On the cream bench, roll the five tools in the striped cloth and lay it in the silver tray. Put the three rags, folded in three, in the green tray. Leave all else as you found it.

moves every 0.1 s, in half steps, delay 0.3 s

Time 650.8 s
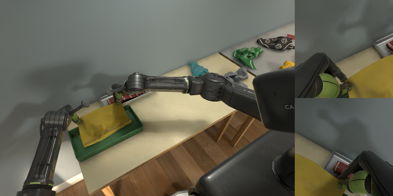C548 R463662389478597495445492583000t512541626i517552626m506545562r490543556l478542551e565619369 L423662362512597519559509419000t515462625i517449625m506455563r490457556l478459551e441622256

R505510497507502504500 L504510495505498506500
R506512495508502502500 L506512495505498506500
R506512495508502502500 L506510495506498506500
R506512495507502504500 L506512494506498506500
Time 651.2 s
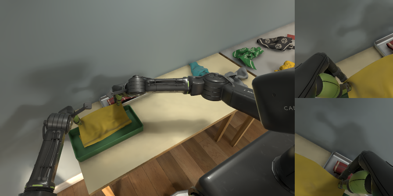C548 R463664389476597499446488583000t512541626i517552626m506545562r490543556l478542551e566619369 L423663362509597522559512420000t515462625i517449625m506455563r490457556l478459551e441623255

R508512494509502505500 L506510494506498506500
R507510492509502505500 L508510494506498506500
R506510494507502504500 L508510494506500506500
R507510492507502504500 L507510492506500506500
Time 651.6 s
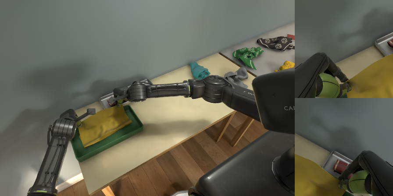C548 R463667389474597504447483583000t512540626i517552626m506545562r490543556l478542551e567622369 L424666361505597525559518421000t515462625i517449625m506455563r490457556l478459551e442625252

R509510490510502503500 L507508490506498506500
R510508488510500503500 L510508488507498504500
R510508488507502504500 L511508487506498506500
R511508487507502504500 L511508487506498506500
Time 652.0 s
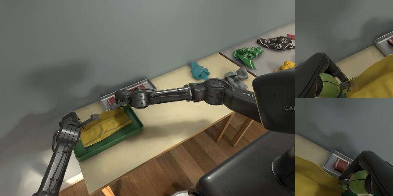C548 R464670387471595511449475582000t512540626i518552626m506545562r490543556l478542551e568625369 L425669359500595531559525423000t515462625i517449625m506455563r490457556l478459551e442627249

R511508485507502504500 L511508487506498506500
R511508485509502505500 L511508485506498506500
R511508485509502505500 L512508483507498504500
R511510485507502504500 L512510483507500504500
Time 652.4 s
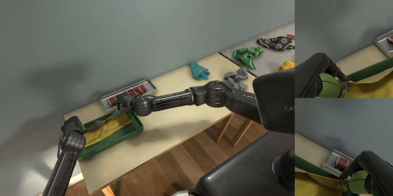C548 R466672384468593517451469581000t512540626i518552626m506545562r490543556l478542551e570628369 L426671357495593535559531425000t515462625i517449625m506455563r490457556l478459551e443629245

R512508483507500504500 L514508483508500507500
R512510483507502504500 L514510483506498506500
R512510483507502504500e504510495 L514508483507498504500
R512508481506502506500e503508497 L512508481507498504500
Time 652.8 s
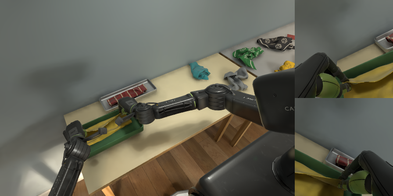C548 R468674381465591522453462580000t512540626i518552626m506545562r490543556l478542551e572631368 L428674354491591540558537428000t515462625i517449625m506455563r490457556l478459551e445631241

R514508481506502506500 L513508479506498506500
R515510480507502504500 L515510480506498506500
R514506481507502504500 L514506481507500504500e509504480
R512506483505500504500 L514506483506500502500e505500483
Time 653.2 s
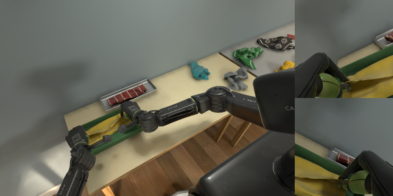C548 R470677377462588527456457578000t512540626i518552626m506545562r490543556l478542551e573634367 L430676350487588545558543431000t515462625i517449625m506455563r490457556l478459551e447634236

R510506488505500504500 L510504488503500503500
R507502492 L507502492503500503500
hold
hold
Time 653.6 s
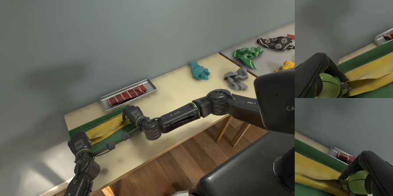C548 R472679373460586531457452577000t512540626i518552626m506545562r490543556l478542551e574637366 L433678346484586549557548433000t515462625i517449625m506455563r490457556l478459551e449635231

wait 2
R503500497 L505500497i502511496
R504502495t503509497i500493497m500499503r500499502l500500501 L506500495t500493497i501505498m500501503r500501502l500500501
R506502494t503496499i498506500m500498507r500499504l501498505 L506500495t500503499i499491501m500502507r500501504l501502505
R506500494t503487499i498514500m500500508r501497507 L506500495t500510499i498482501m500501507r500503507
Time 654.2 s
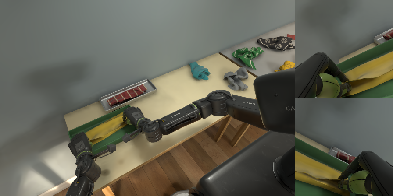C548 R473679373459585532458451576000t512540626i518552626m506545562r490543556l478542551e575638366 L433678345484585549556549434000t515462625i517449625m506455563r490457556l478459551e449636230

R506500495t504486499i498516500m500500509r500498507l501498506 L508502494t500511499i498482500m500500506r500502507l501502507
R504500495r500499505 Lm500500506r500501505
R504502495i500504500r500500502 L506502495t500507500i500496499m500501503r500500502l500500503
R504502495t500495500r500500502l500500502 Lt499507501m500500502r500500502
